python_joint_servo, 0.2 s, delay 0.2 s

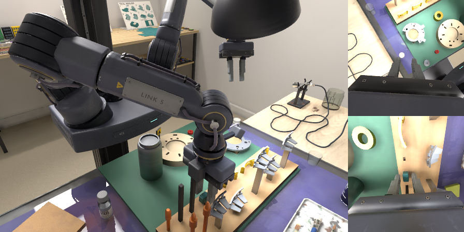R joints 3 60 33 74 -52 69 -45, 561 -66 55, 0 0 -100, 100 0 0, 28. L joints -44 -17 -55 123 -19 47 -40, 359 301 197, 35 -24 -90, -57 -82 0, 28. Torso joints 445. Base. Camera 795 -361 488, -66 56 -51, 65 76 0
right.servo_j([0.047, 1.044, 0.581, 1.300, -0.912, 1.201, -0.789])
right.gripper.move(0.028)
left.servo_j([-0.771, -0.290, -0.963, 2.139, -0.333, 0.819, -0.704])
left.gripper.move(0.028)
torso.move(0.445)
base.move(0.000, 0.000, 0.000)

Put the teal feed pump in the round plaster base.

right.servo_j([0.049, 1.056, 0.573, 1.303, -0.917, 1.186, -0.785])
right.gripper.move(0.012)
